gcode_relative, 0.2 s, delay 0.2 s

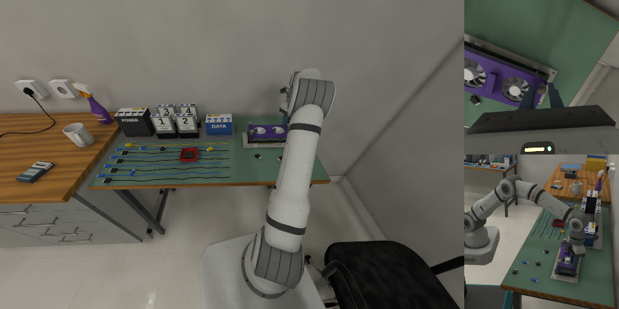R 629 -336 93, 0 0 -100, 27 -96 0, 26. Camera 2 131 590, 67 -17 -72, -24 -97 0

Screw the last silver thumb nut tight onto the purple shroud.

G91 G1 X0.2 Y-0.1 Z-0.6 A0.0 B0.0 C23.7 S26.3
